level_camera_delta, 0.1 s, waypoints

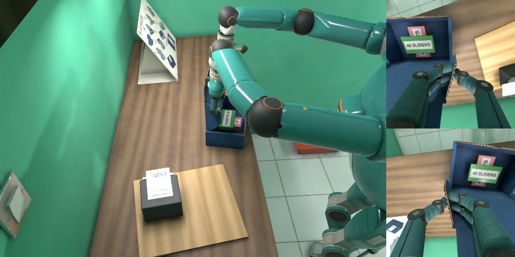R 70 730 1093, -9 100 1, -4 1 -100, 0, tips 0 -10 145, 12 2 144, -12 7 146. L 34 732 875, -9 99 4, -28 1 -96, 0, tips 0 10 145, 12 -2 143, -12 -7 147. Base. Camera 907, -4 68 73, 100 6 0

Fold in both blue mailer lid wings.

R514507488501526519500t500526485i500485492m500480490 L519508506505474518500t500473483i500514492m500523488 B500500500
